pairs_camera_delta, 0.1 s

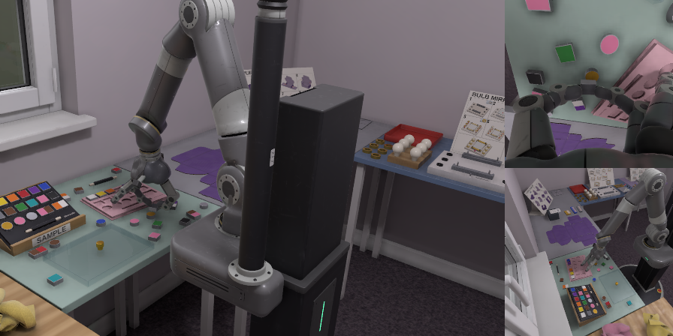R -300 114 1533, -4 84 54, -94 -21 25, 19, tips 0 -23 158, 30 119 162, 0 19 161, -30 116 164. Base. Camera 756, 7 -92 -39

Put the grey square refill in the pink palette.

position x=-50 y=-12 z=+10 rotation rx=-0.4 ry=+5.8 rz=+2.5 grip=-4 thumb thumb_x=+0 thumb_y=+2 thumb_z=-1 index index_x=+0 index_y=+0 index_z=+0 middle middle_x=+0 middle_y=-2 middle_z=-1 ring ring_x=+0 ring_y=+4 ring_z=-4 | base forward=+0 left=+0 turn_left=+0.0
